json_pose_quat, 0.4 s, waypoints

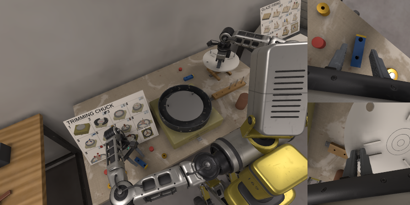R 532 -243 169, -1 0 -100, 66 -75 -1, 8. L 266 442 48, -52 -28 -81, -48 88 0, 48. Base. Camera -42 386 895, 57 -16 -80, -42 -90 -12
{"right": {"position": [0.532, -0.243, 0.169], "rotation": [0.003, -0.936, -0.353, 0.003], "gripper": 0.008}, "left": {"position": [0.266, 0.442, 0.048], "rotation": [0.299, 0.234, -0.922, 0.075], "gripper": 0.048}, "base": [0.000, 0.000, 0.000]}

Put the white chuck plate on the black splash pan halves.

{"right": {"position": [0.472, -0.106, 0.191], "rotation": [-0.002, -0.946, -0.325, 0.001], "gripper": 0.000}}
